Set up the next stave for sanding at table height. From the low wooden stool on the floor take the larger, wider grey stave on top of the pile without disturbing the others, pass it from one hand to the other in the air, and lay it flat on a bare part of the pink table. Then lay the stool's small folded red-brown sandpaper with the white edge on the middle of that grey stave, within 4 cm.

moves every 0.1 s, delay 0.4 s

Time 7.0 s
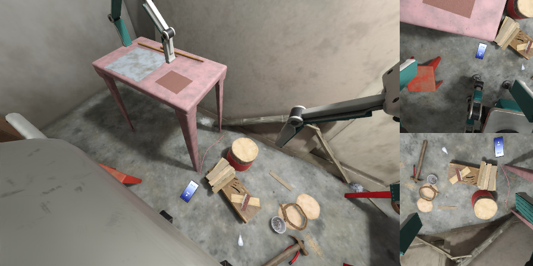C558 R550549266500600500416500554144e622499224 L465546343500600500584500447144e386508332

hold
R500505501 L500505500
R500513501499500501500e503507502 L501514501499500501500e500505501
R500521501e504514504 L501522501e500513503
R501522500e505516505 L501524501e500520505
R501513500 L501517501e500520505
R499502498502500499500
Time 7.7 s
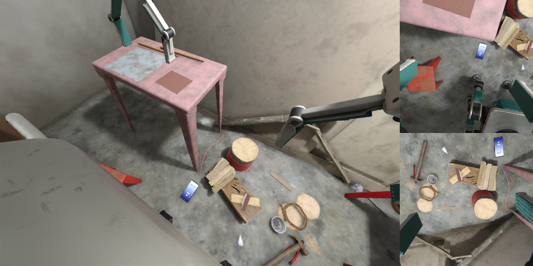C558 R550549266500600500416500554144e622499224 L465547343500600500584500446144e386508332

hold
hold
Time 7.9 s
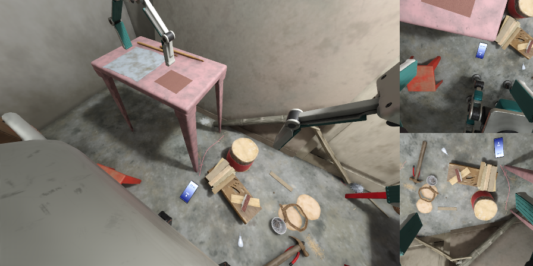C558 R550553265499600499416500554144e623501225 L465550342499600499584500446144e386510332

hold
hold
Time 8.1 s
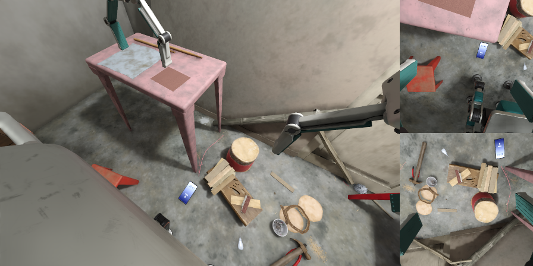C558 R549552263499600499415500553144e623500223 L463550340499600499585500447144e384510329

hold
L503512496500501499500e499511503
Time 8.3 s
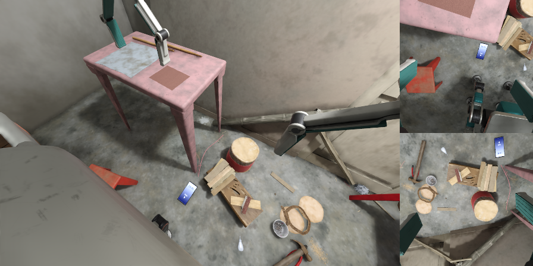C557 R546545261500600500416500554144e619494221 L461544339499600499584500446144e382505329

L506525491501501498500e500523507
Re501500500 L510542484502502498500e500534509
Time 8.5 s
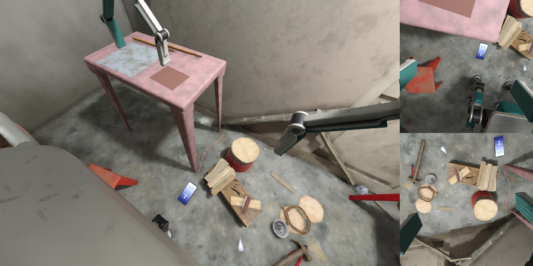C557 R546546261500600500416500554144e619494221 L461545339499600499584500446144e382505330

L513553480503503498500e500535508
L515559477503503497500e500533506
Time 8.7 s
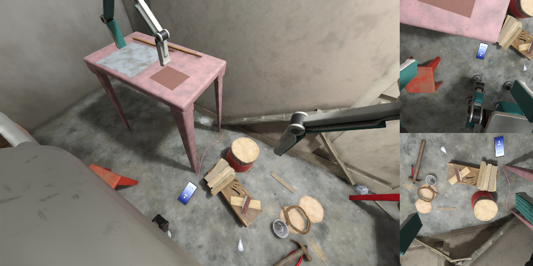C557 R546546261500600500416500554144e619494221 L461545339499600499584500446144e382505330

L515562477503504497500e501531505
L515562477503503496500e503530504
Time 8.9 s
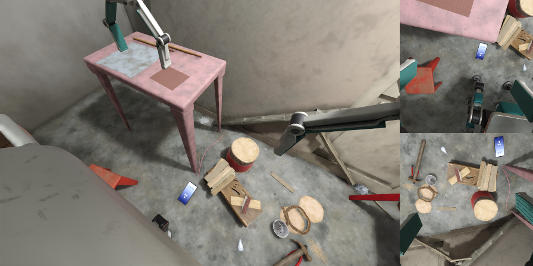C557 R546546261500600500416500554144e619494221 L462550337500600500584500445144e382511331

L515562476503504497500e504530505
L516562476503503496500e507532505
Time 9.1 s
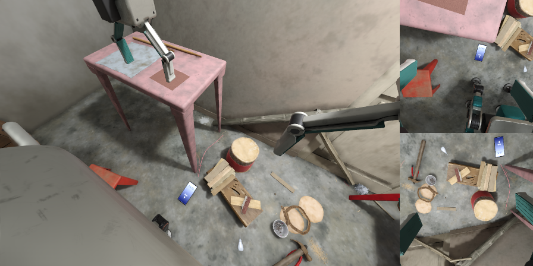C557 R546546261500600500416500554144e619494221 L465559334501600502583500444144e383516332

L517562477503504496500
L517563478503504496500
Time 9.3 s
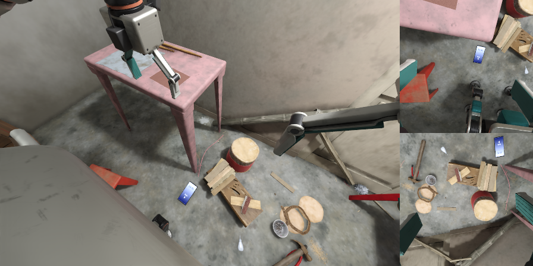C557 R546546261500600500416500554144e619494221 L467569330503600503582500442144e383521333

L518563479503504497494
L518563480503503497500
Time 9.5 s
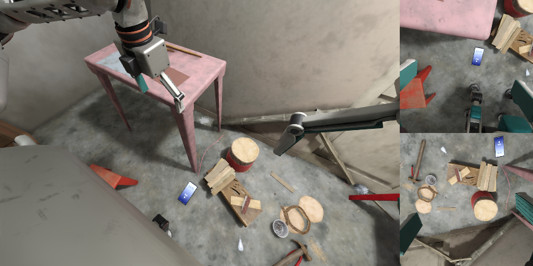C557 R546546261500600500416500554144e619494221 L470580326504600505581500441144e385526334

L519563481503503497489
L520563483503503496500
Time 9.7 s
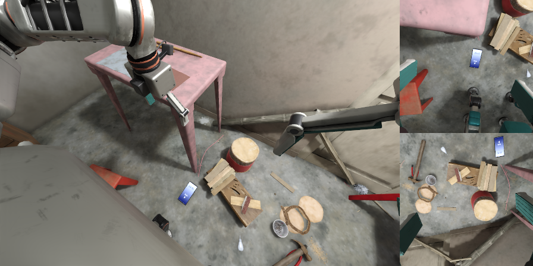C557 R546547261500600500416500554144e619495221 L473591323506600507579499439144e387533336

L521563485503504496494
L523563487504504496500
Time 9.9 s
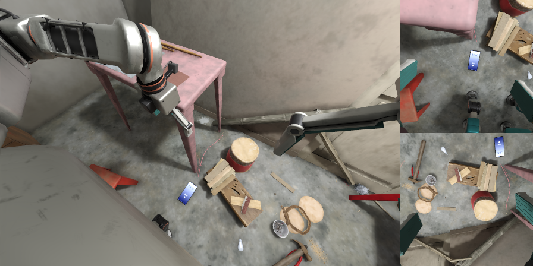C557 R546546261500600500416500554144e619494221 L475601319508599508578499438144e390539337

L523564488504504497492
L524564490504503497500
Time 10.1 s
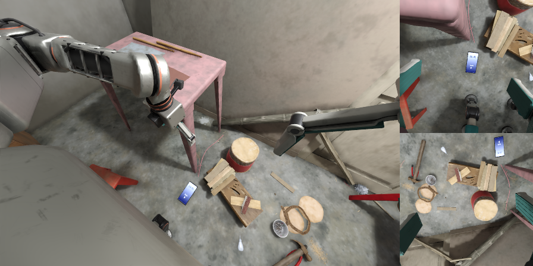C557 R546546261500600500416500554144e619494221 L479611316509599510577499436133e394546337

L524564491504503497491
L525563493504503496500e521540487
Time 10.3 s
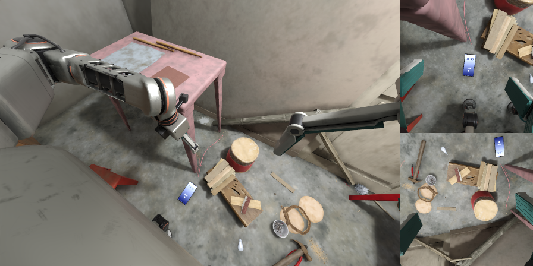C557 R546546261500600500416500554144e619494221 L482622313512599511576498435127e397553336

L526563494504503496490e522537486
L527563496504504496500
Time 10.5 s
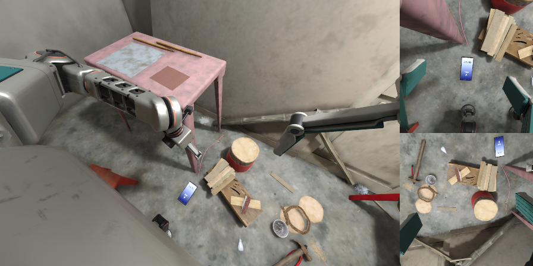C557 R546546261500600500416500554144e619494221 L486633311513598513574499433118e401561335

L527563497503504497489
L528563497503504497500
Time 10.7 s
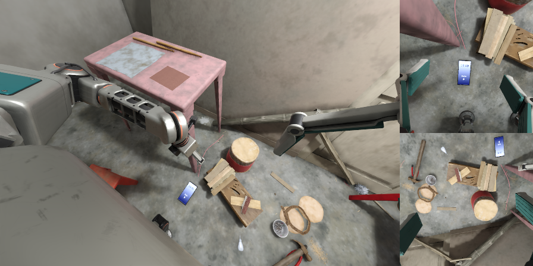C557 R546546261500600500416500554144e619494221 L490643309515598514573499432109e405569333

L528563498504503497490e527532482
L528563498504503497500e529531481
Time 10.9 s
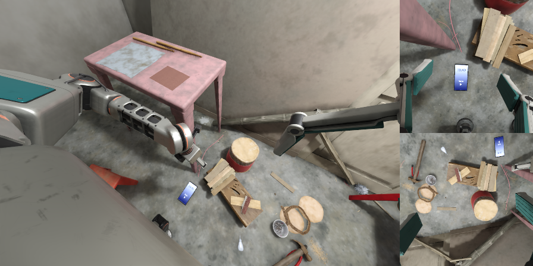C557 R546546261500600500416500554144e619494221 L495654308517597516572499430099e409574330

L528562499504503497491e530528480
L526558499503503497500e528526479
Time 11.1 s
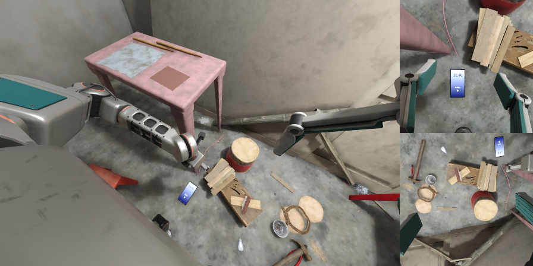C557 R546546261500600500416500554144e619494221 L499664307519597517570499429088e413581327

L524553500503503497496e526523479
L519543500503503497500e522518482
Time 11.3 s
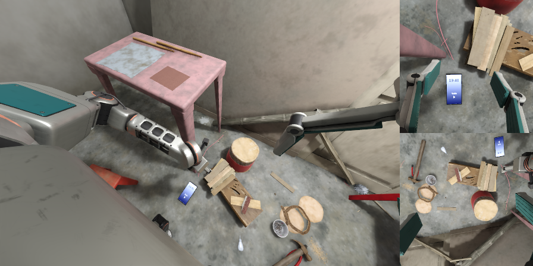C557 R546546261500600500416500554144e619494221 L504675307521596518569499427079e418586324

L514533500
L508519502
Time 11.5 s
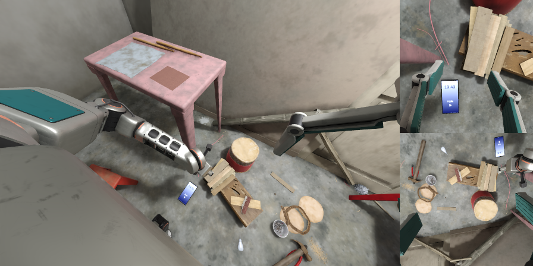C557 R546546261500600500416500554144e619494221 L509685306523595520567499426070e423591321

L504509502
hold
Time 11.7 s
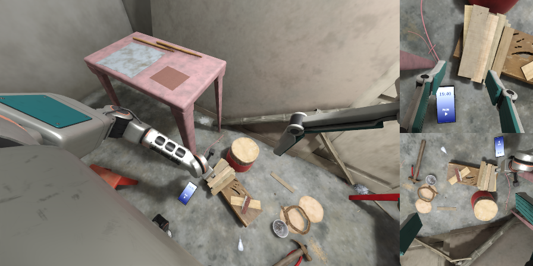C557 R546546261500600500416500554144e619494221 L513694306525595521566499425066e427594317

hold
hold
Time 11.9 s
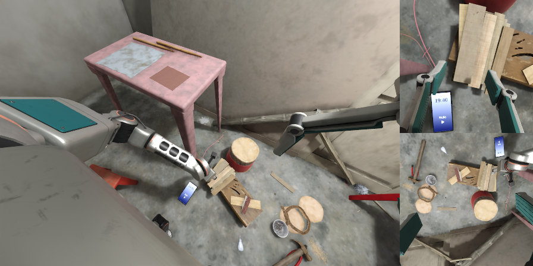C557 R546546261500600500416500554144e619494221 L515699305526594522565499424066e430596315

hold
hold
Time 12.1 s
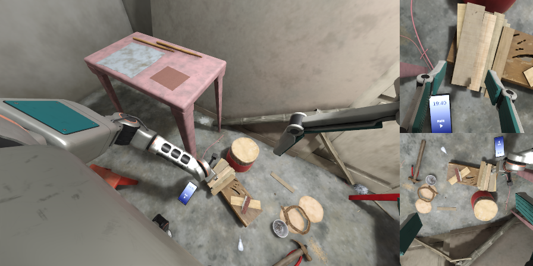C557 R546546261500600500416500554144e619494221 L516701306526594522565499424066e430596315

L501510502
L503522503500500500497
L505536504
L507542505501500500496e522513482
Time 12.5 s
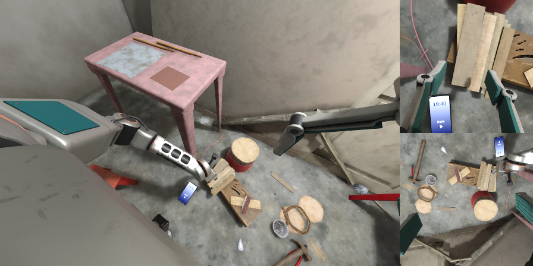C557 R546546261500600500416500554144e619494221 L516701306526594522565499424066e430596315

L506542505e524513482
L505537504
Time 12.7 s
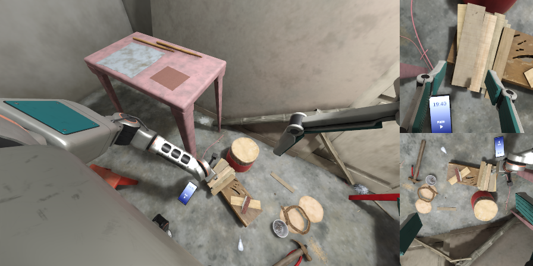C557 R546546261500600500416500554144e619494221 L516702306526594522565500424066e431597314

L503530503
L501522501
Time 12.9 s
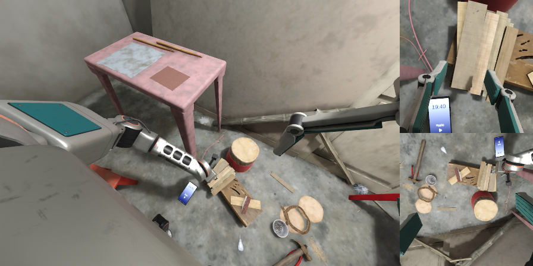C557 R546546261500600500416500554144e619494221 L517708307526594522565499424062e434599311

L501513500
hold
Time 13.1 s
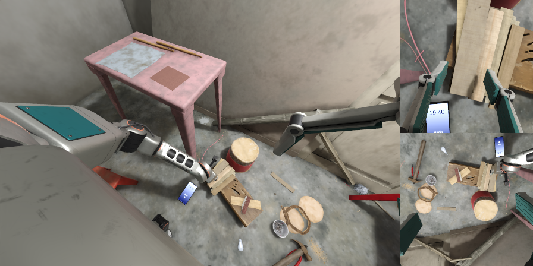C557 R546546261500600500416500554144e619494221 L518715308526594522565500424062e438601308

hold
hold
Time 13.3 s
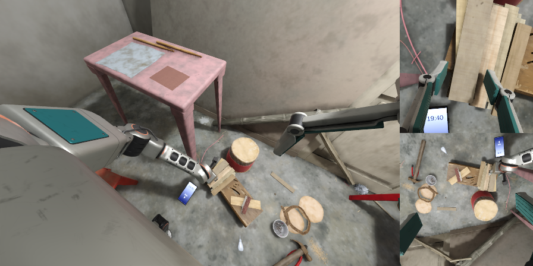C557 R546546261500600500416500554144e619494221 L519720308526594523565500424062e441603305

L500500501500500500471
hold
